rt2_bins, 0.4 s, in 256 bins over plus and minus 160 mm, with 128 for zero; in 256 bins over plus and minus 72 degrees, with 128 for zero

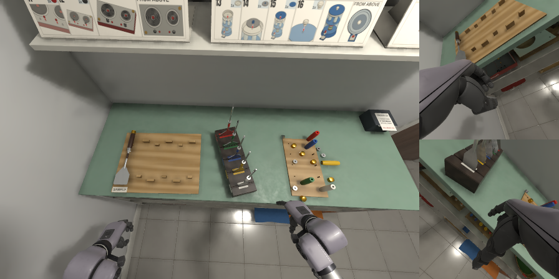R 194 -337 72, -21 0 -98, 98 3 -21, 71, tips 15 -12 123, 26 104 124, 5 44 74, -11 40 66, -27 38 60. L 194 337 73, -21 -1 -98, -98 4 21, 26, tips 15 -26 124, 22 -68 126, 5 -68 126, -11 -40 66, -27 -38 59. Base. Camera 221 -7 851, 44 -5 -90, -11 -99 0

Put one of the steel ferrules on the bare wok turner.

0 128 128 128 128 128 128 64 128 128 128 128 128 128 128 128 128 128 128 128 128 128 128 128 128 128 128 128 128 184 128 128 128 128 128 128 128 128 128 128 128 128 128 128 128 110 108 139
